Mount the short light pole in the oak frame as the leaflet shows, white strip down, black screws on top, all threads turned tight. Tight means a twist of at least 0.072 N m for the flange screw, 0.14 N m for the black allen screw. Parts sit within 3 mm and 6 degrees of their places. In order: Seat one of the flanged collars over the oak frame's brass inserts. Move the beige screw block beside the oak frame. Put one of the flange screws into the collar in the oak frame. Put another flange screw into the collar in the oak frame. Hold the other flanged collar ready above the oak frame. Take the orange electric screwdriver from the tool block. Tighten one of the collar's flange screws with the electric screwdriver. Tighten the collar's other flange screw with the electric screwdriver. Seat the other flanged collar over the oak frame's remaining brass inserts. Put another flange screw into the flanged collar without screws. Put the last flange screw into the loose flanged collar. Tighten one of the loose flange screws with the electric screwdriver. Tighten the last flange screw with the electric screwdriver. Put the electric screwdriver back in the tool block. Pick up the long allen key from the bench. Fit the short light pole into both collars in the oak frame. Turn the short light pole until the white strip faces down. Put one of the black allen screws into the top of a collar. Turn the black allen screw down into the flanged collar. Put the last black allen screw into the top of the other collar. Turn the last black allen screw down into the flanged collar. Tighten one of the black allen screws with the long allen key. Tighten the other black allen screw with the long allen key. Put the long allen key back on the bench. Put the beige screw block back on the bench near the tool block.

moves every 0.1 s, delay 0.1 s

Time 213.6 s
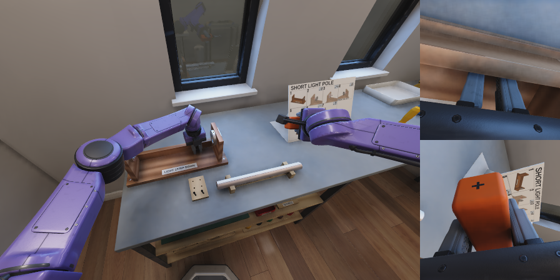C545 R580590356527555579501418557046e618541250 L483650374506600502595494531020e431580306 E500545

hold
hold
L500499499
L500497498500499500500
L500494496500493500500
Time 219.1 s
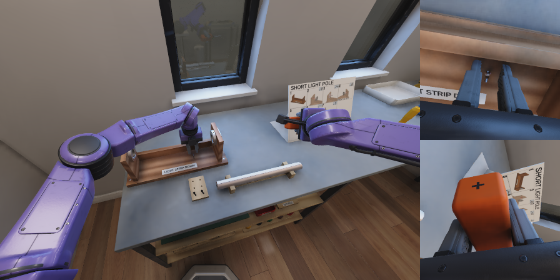C545 R580590356527555579501418557046e618541250 L477646370500600500597500524026e426575305 E500545

L499507499
L500508499
L500508499
L500507499
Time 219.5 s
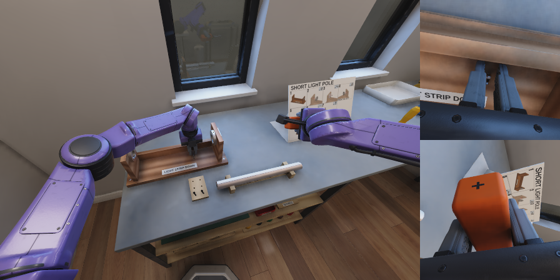C545 R580590356527555579501418557046e618541250 L477648370500600500597500524017e426576305 E500545

L499506500
hold
hold
L500500499
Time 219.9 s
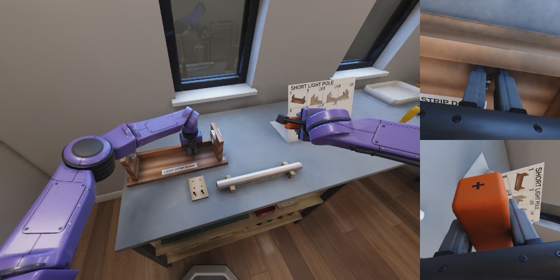C545 R580590356527555579501418557046e618541250 L477650370500600500597500524017e426577306 E500545

L500500499500500500483
hold
hold
hold
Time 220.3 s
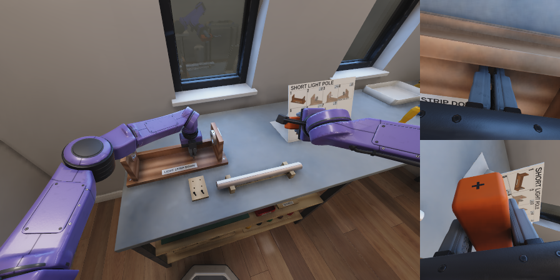C545 R580590356527555579501418557046e618541250 L477650370500600500597500524008e426577306 E500545

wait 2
L500497500
L500492500500499500500
L501486500500496500500
L502481500500491500500
L504479501500483499500
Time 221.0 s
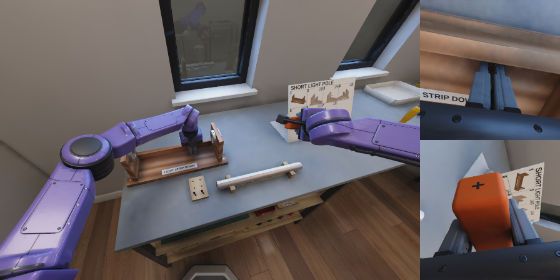C545 R580590356527555579501418557046e618541250 L477647370500600500596500527008e426576305 E500545

L506479502499474497500
L507481504499466496500
L508482504499462496500
L509483504499460496500
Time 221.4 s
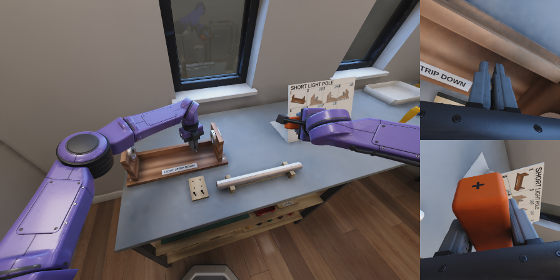C545 R580590356527555579501418557046e618541250 L480640371504600500581497559008e426573305 E500545

L510483504499460496500
L510483505499460496500
L510483505499460496500
L509483505499459496500
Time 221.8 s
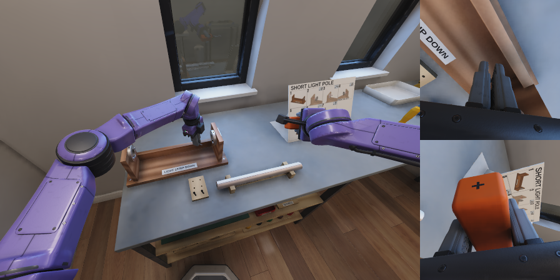C545 R580590356527555579501418557046e618541250 L483633373509600502540495592008e428572305 E500545

L508483505499459496500
L509485505499463497500
L509487504499469497500
L510491504500479498500
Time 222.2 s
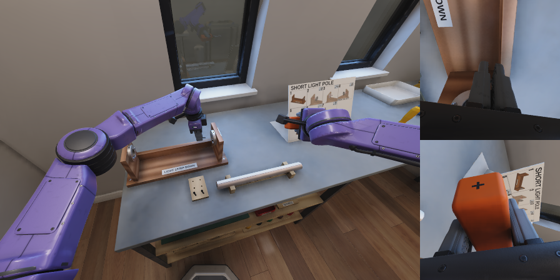C545 R580590356527555579501418557046e618541250 L487627375511599505490496599008e429570305 E500545

L510494503500487499500
L508498502500494499500
L506499501
L503500501
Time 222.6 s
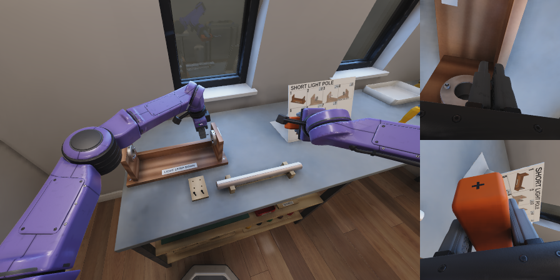C545 R580590356527555579501418557046e618541250 L490625376512599507474496596008e432570305 E500545

L501499500500500500500
hold
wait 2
L500500500
L502500501
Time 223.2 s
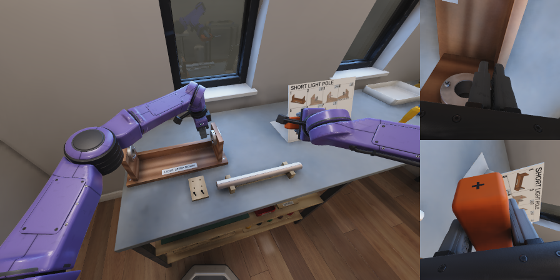C545 R580590356527555579501418557046e618541250 L491625376512599507474497596008e433570305 E500545

L504500501
L506500501
L506500501
L506500501
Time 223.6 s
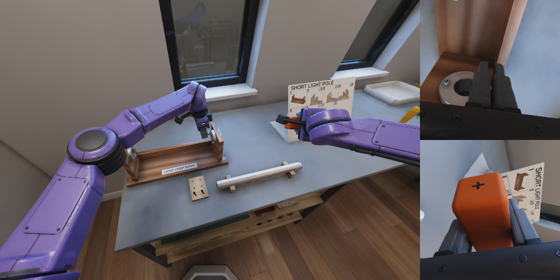C545 R580590356527555579501418557046e618541250 L492625376512599507474497596008e435570305 E500545

L506500501
L506500501
L506499502
L505499502
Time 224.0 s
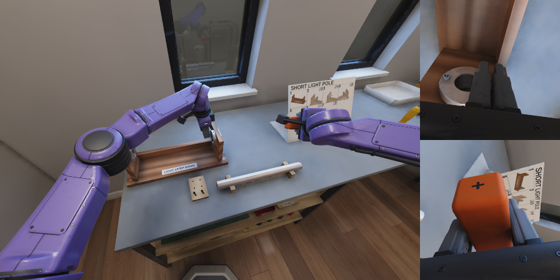C545 R580590356527555579501418557046e618541250 L495626377512599507474497596008e438570306 E500545

L504499501
L499500499
hold
hold
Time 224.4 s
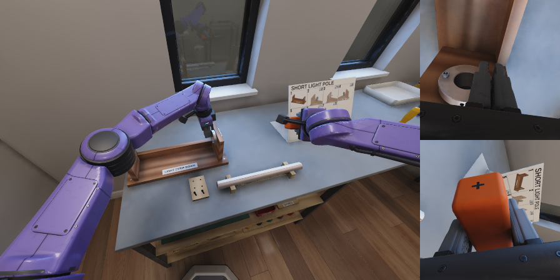C545 R580590356527555579501418557046e618541250 L496625377512599507474497596008e440571306 E500545

hold
hold
hold
L500499499
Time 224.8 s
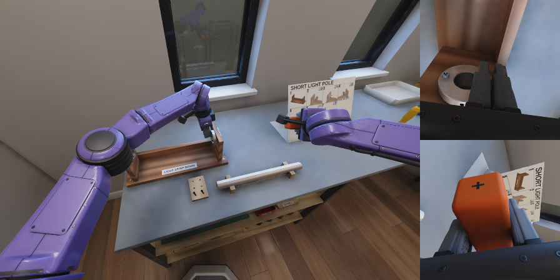C545 R580590356527555579501418557046e618541250 L495625377512599507474496596008e439571305 E500545

L501499499
hold
L502499500
L503499500
hold
L500500500500500500500
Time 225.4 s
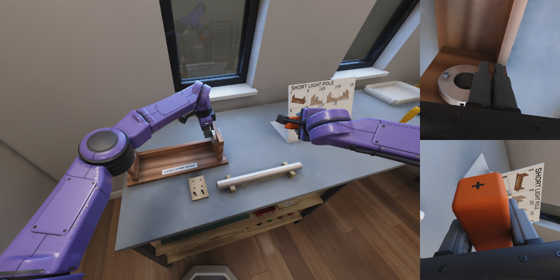C545 R580590356527555579501418557046e618541250 L496625377512599507474497596008e440571306 E500545

L500499499
hold
hold
hold
hold
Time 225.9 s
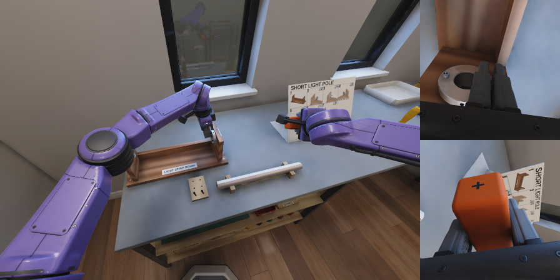C545 R580590356527555579501418557046e618541250 L495625377512599507474497596008e440570305 E500545

R493501499502501498500 L501499499500500500512
R485503498505502496500
R471506498510505493500
R459507499514507491500e455471541 L497499500
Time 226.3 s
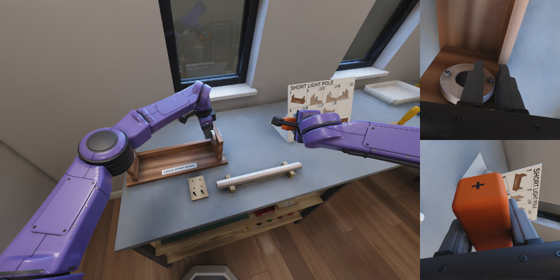C545 R576591356530551581500416554046e615539252 L496625377511599507474497596020e439570306 E500545

R448508499517508489500e436471553 L492497499
R443509497519507489500e421478557 L488494497501501499500
R442510496520507488500e408487556 L484486494502504500500
R442510496520508488500e399498549 L482478492504508502500
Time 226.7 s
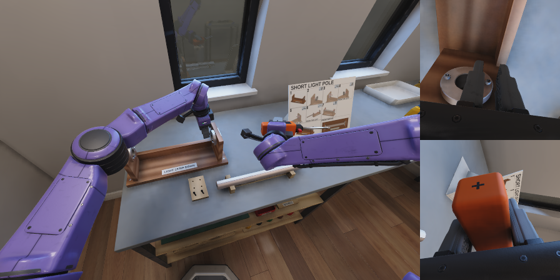C545 R558594356545527585492406534046e594529270 L493624376512599507475496597020e437570305 E500545

R442510495519508488500e394510538 L482473490507515504500
R442510495519508488500e394519524 L484471488509521505500
R441509494518506489500e403527513 L486472487511525506500
R440510494515504491500e426536511 L487473487513528506500
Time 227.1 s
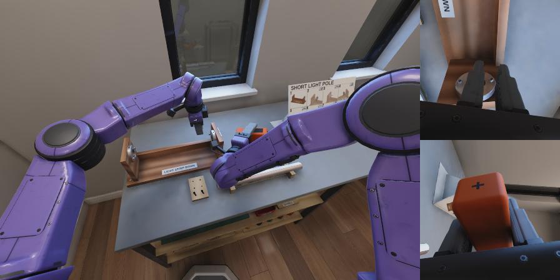C545 R537599355556498583479403512046e555531286 L487614373510598515495486599020e426563303 E500545

R439513495506499496500e460538515 L488475487513529506500
R440517497498494500500e484533516 L489475487513529507500
R440519498490488504500e499525515 L490475487513529507500
R439519498486484507500e505522514 L490474487513529507500
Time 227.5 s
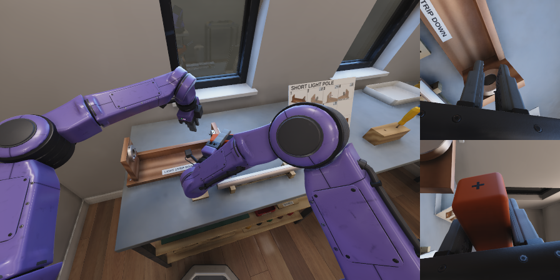C545 R514605353554490583474403506046e535544291 L482605368510595528533470589020e414557299 E500545

R438519498483483509500e510521514 L489474486513529507500
R437519498482482509500e508522513 L489474486513529507500
R437520498482482509500e504522511 L490475487513529506500
R437520498482482509500e500521508 L490474487513529506500
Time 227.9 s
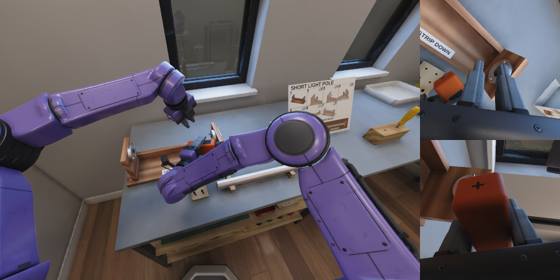C545 R490613353536515592483404522046e537552296 L478595363515590540566461564020e403553293 E500545

R438520497483482509500e497520506 L490474486513529506500
R440518497484482509500e495519504 L490474485513529507500
R449516502486485508500e495517503 L490474485513529507500
R461514508489488506500e495515502 L491475486513528507500
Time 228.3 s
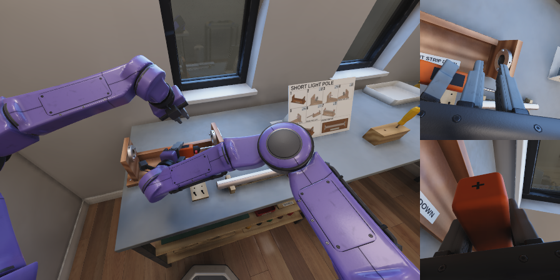C545 R467621352513538592488409540046e535561298 L474585358525584548587459526020e393552286 E500545

R478512515494492504500e497512502 L492477487512526506500
R491511519e500510502 L494481489510522505500
R499508518e500509502 L496487492507515503500
R501505513 L498492496504509502500
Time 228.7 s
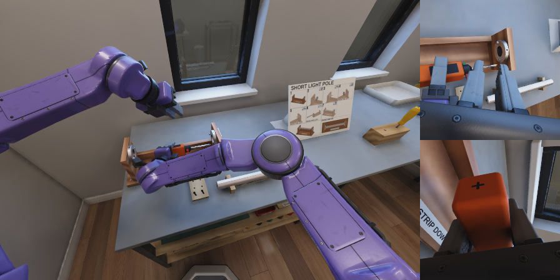C545 R459626357504546589489412546046e533566299 L471577354535579551593465491020e386553279 E500545

R501501507
L500498499
hold
hold
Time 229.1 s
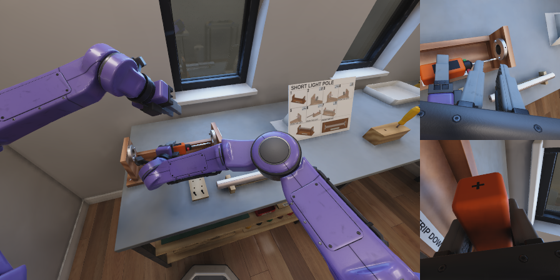C545 R459627360503545589488412545046e533568299 L470575353537578551593466485020e384553278 E500545

hold
hold
hold
hold
R500498499
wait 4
R502499500
R504499501
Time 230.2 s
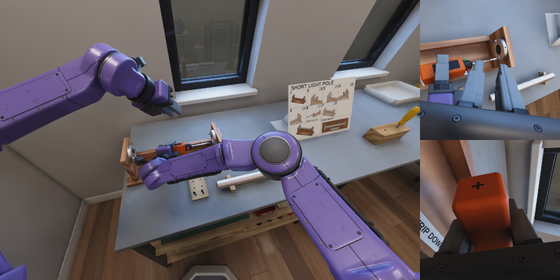C545 R459627360503545589488412545046e533567299 L470575353537578551593466486020e384553278 E500545

R506499501
R507499501
R506499501
R505499501
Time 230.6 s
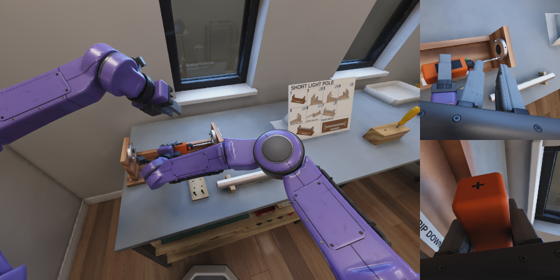C545 R461627360503545589488412545046e535567299 L470575353537578551593466486020e384553278 E500545

R505499501
hold
R505499502
hold
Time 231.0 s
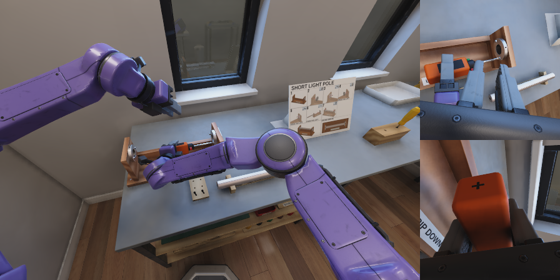C545 R462627360503545589488412545046e536566300 L471575353537578551593466486020e385553278 E500545

R506499502
hold
hold
R506499503
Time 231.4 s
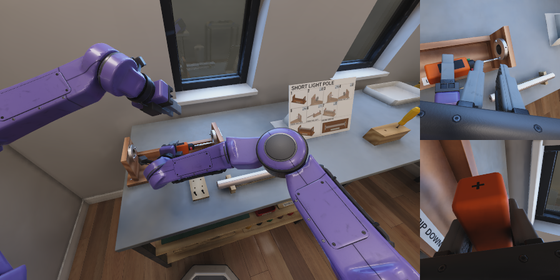C545 R462627360503545589488412545046e536566300 L471575353537578551593466486020e385553278 E500545

hold
hold
R507499503
hold
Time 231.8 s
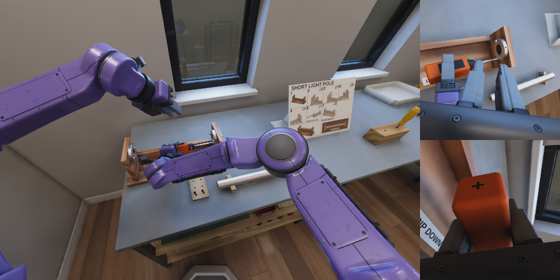C545 R463627360503545589488412545046e537566300 L471575353537578551593466486020e385553278 E500545

hold
hold
hold
hold
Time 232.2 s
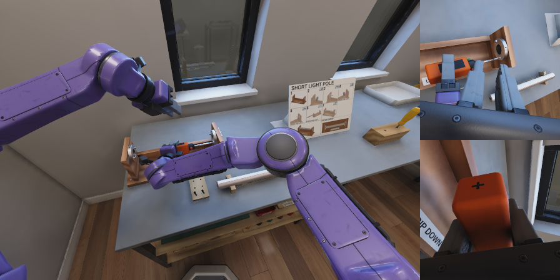C545 R463627360503545589488412545046e537566300 L471575353537578551593466486020e385553278 E500545

hold
hold
hold
hold
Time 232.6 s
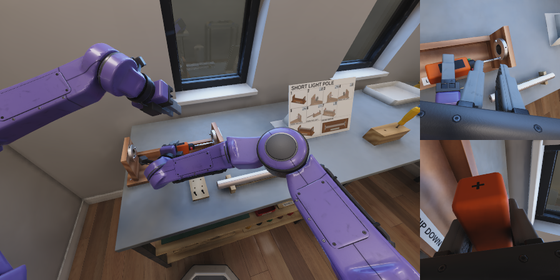C545 R463627360503545589488412545046e537566300 L471575353537578551593466486020e385553278 E500545

R507499503
hold
hold
hold
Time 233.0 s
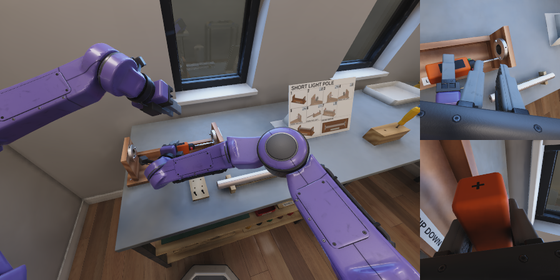C545 R463627360503545589488412545046e537566300 L471575353537578551593466486020e385553278 E500545

hold
hold
hold
R507499503
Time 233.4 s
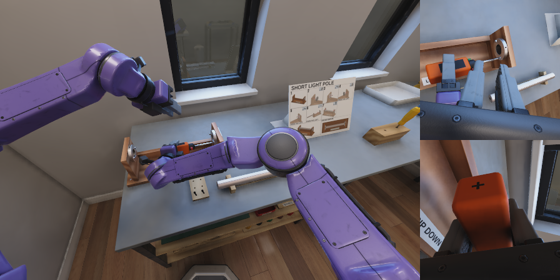C545 R463627360503545589488412545046e537566300 L471575353537578551593466486020e385553278 E500545

hold
hold
hold
hold
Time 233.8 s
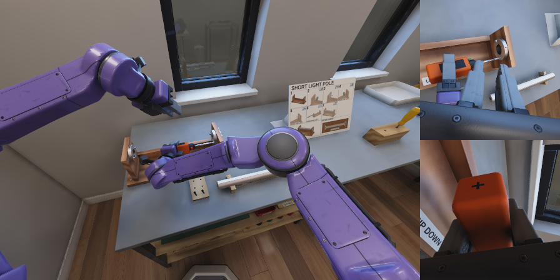C545 R463627360503545589488412545046e537566300 L471575353537578551593466486020e385553278 E500545

hold
hold
hold
R507499503
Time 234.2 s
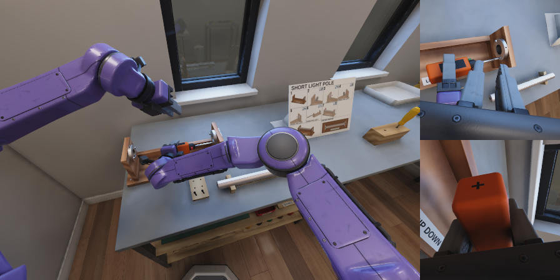C545 R463627361503545589488412545046e537566300 L471575353537578551593466486020e385553278 E500545

hold
hold
hold
L503500500
